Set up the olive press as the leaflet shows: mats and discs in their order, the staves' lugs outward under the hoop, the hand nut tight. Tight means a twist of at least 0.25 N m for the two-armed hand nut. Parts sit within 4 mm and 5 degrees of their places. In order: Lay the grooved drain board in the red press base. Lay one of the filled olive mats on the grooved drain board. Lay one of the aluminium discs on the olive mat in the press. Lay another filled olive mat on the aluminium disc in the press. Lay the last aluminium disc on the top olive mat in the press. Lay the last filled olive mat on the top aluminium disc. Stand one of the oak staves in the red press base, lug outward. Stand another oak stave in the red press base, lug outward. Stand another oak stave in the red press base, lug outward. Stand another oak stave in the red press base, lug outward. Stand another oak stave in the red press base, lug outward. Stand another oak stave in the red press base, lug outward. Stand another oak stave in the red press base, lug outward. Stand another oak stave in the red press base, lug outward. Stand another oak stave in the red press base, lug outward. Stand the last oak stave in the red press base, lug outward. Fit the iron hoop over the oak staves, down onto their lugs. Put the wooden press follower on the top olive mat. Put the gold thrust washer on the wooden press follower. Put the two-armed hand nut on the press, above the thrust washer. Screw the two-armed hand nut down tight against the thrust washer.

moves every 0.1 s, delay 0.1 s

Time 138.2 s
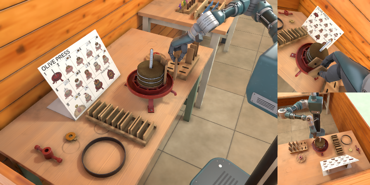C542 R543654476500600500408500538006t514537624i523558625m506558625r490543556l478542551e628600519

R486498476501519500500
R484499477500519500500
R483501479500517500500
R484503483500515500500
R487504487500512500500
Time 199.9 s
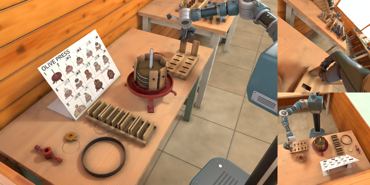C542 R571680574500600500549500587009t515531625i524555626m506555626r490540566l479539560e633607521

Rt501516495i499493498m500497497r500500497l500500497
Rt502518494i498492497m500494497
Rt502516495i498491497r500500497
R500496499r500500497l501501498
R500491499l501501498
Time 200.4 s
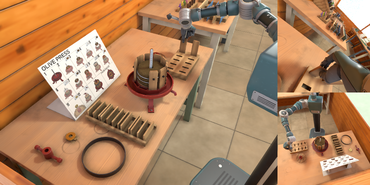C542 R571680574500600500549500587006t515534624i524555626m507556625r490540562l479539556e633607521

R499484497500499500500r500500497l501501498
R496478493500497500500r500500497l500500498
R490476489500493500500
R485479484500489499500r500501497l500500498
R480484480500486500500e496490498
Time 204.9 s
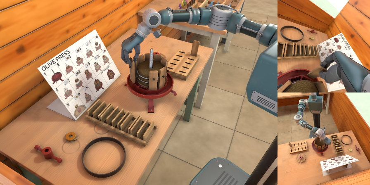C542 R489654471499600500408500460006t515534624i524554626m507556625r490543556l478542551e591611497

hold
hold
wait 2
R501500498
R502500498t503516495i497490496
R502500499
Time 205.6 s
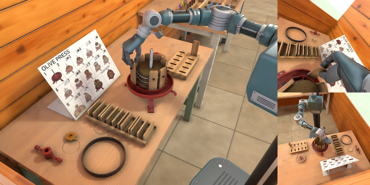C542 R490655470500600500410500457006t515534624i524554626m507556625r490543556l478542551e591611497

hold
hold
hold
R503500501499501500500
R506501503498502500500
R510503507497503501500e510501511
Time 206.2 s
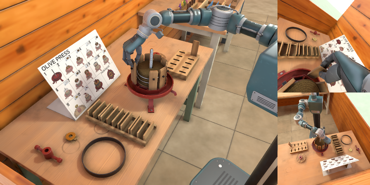C542 R491655471499600498409499459006t515534624i523555626m507556625r490543556l478542551e593611499

R512505508497504501500
R509506507498504501500
R505508503
R502509500499501500500
R501509499
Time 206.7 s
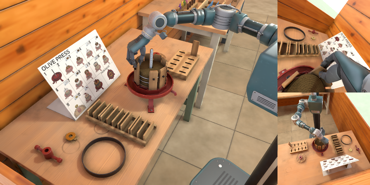C542 R495659474498600495407496463006t515534624i523554626m507556625r490543556l478542551e597613503

R500507499500500500500
R500505499
hold
hold
hold
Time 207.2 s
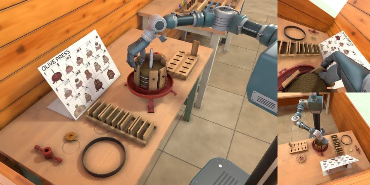C542 R494661474498600495407496463006t515534624i523554626m507556625r490543556l478542551e597614503

R501502498
R501505498
R501508499
R500507499t502512496i499493497m499496498
R500504499t501504499i500498499m500499499
Rt500499500i500501500m500501500
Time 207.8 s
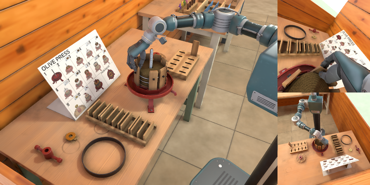C542 R494664474498600495407496463006t515534624i524555626m506556625r490543556l478542551e597616503

Rt500499500i499501500m500501500
Rt500498500i499502500m500502500
Rt500498500i499502500m500502500
Rt500494500i500507500m500506500r500499501l500499501
Ri500509499m500507500r500499502l500500503
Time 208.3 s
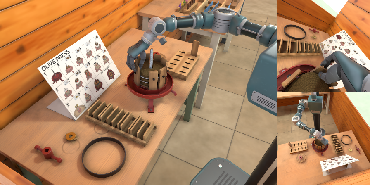C542 R494664474498600495407496463012t515531624i523558626m507559625r490543556l478542551e597616503

Rt500497500r500498506l500499504
Rt500501500i500504500r500499504l501498506
Rr500498504
R500494499t500501500r500498503l501499502
R500488500t500498500i501501500m500502500r500499503l500500502
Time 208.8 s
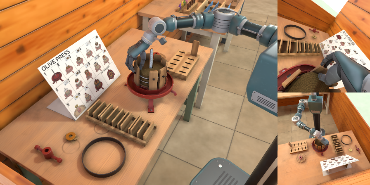C542 R494663474498600495407496463022t515528625i523566626m507565625r490540562l478540557e597616503

R499481504500502500500
R497477509500505500500r500500502
R497477517500510500500r500500502
R499480523501513499500r500501501e504483502
R503486527501515499500r500501501l501499501e507485505
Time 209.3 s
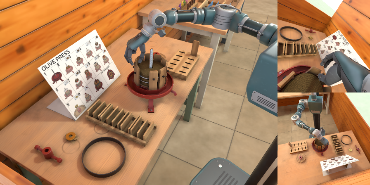C542 R493654480498600495404496472026t515526625i524567626m507567625r490539565l478540559e598609504

R507491527500516499500e512488508
R513495525500516499500e516490511
R518497524500517499500e520489513
R522498522501517499500e522487513
R524499521501517499500
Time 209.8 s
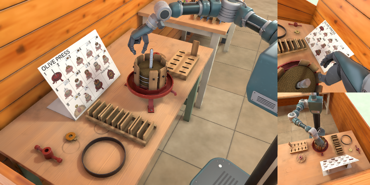C542 R501650495498600496400498505026t515526624i524567626m507567625r490540566l479539560e608602510

R525500520500516499500
R525502519500516499500
R525503519501517499500
R526503518501517499500
R526503518500517499500e520492507
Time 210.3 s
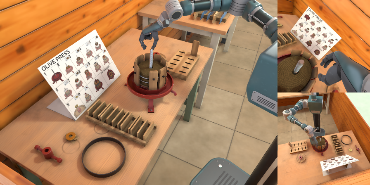C542 R514651505498600497406499534026t515526624i524567626m507567625r490540566l479539560e620598515

R525503518500517499500
R524504518500516499500
R524504518500516499500
R524505519501517499500
R524504518501517498500e513495503
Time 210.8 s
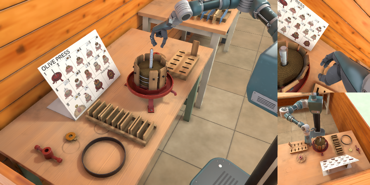C542 R528654516498600497421500561026t515526624i524567626m507567625r490540566l479539560e630596518

R523505518500516498500
R523505518500516499500
R524507519501517499500
R524506519501517499500
R524505518501517499500
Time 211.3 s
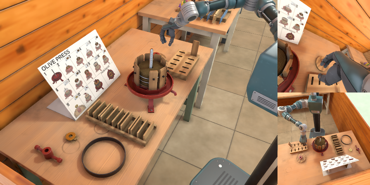C542 R540657526499600498443501582026t515526624i524567626m507567625r490540566l479539560e637596520

R524506518500517499500e511499502
R525506518500516499500
R525505519501516499500
R525505519501517499500
R525506518500517499500
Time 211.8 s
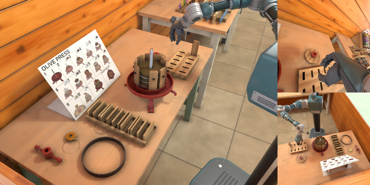C542 R552660535499600498467501594026t515526624i524567626m507567625r490540566l479539560e643596521

R525505518500517500500
R525504518501516500500e511500501
R525504518501516499500
R525504518501517499500
R525504519501517499500
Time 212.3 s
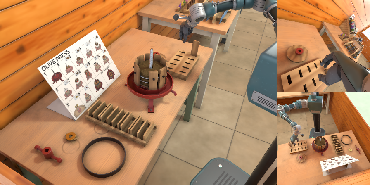C542 R566662545499600499497501600026t515526624i524567626m507567625r490540566l479539560e649597522

R525504519501517499500
R524504519500517499500
R524505518500517500500e506503501
R524506518501516500500e506503501
R523507518501516499500e504505501
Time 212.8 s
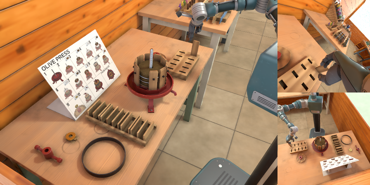C542 R579665556499600499527501596026t515526624i524567626m507567625r490540566l479539560e653599523

R522509517500515499500e503506501
R519508514500513500500
R514506509501509500500
R509504505501506500500
R504502502
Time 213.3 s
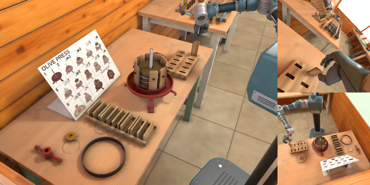C542 R589670564500600500549500587026t515526624i524567626m507567625r490540566l479539560e655602523

hold
hold
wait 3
R499499498
hold
hold
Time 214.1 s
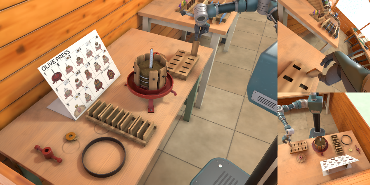C542 R589670564500600500549500587026t515526624i524567626m507567625r490540566l479539560e655602523

R500499499
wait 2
R499502498
R499507498
R499515499500499500500
R500521499
R500520498500499500500
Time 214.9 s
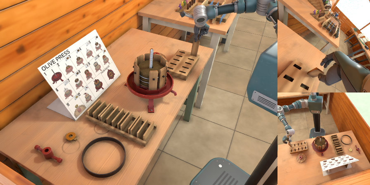C542 R588674564500600500549500587026t515526624i524567626m507567625r490540566l479539560e654605523

R500513498
R500506498
hold
hold
R500499499t500503500i500496500m500498500
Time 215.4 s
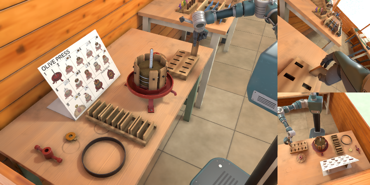C542 R588679564500600500548500588026t515526624i524567626m507567625r490540566l479539560e654606524

Rt500505500i500493500m500495500
Rt500505500
Rt500505500i500493499m500495500
Rt500505500i500493499m500495500
Rt500505500m500495500
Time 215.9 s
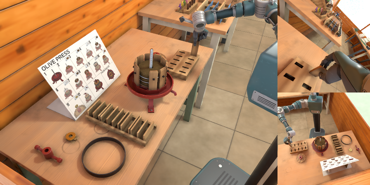C542 R588679564500600500548500588011t515533625i524558625m507561625r490540566l479539560e654606524

Rt500505500i499495500m500495500
Rt500500499i499501500m500495500
Rt500499499m500497500
Rt500508498i499496499m499498499r500500499l500500499
Rt501515496i499493498m499497498r500500497l500500498
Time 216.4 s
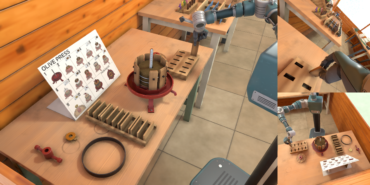C542 R588679564500600500548500588009t515533624i524557626m507556626r490540566l479539560e654606524

Rt501519495i499491498m499495497l501500497
Rt502516495i498492497r500500497
Rm500493496r500500497l501501497
R500494499i498491496r500500497
R499488498r500500497l500500498e500493499
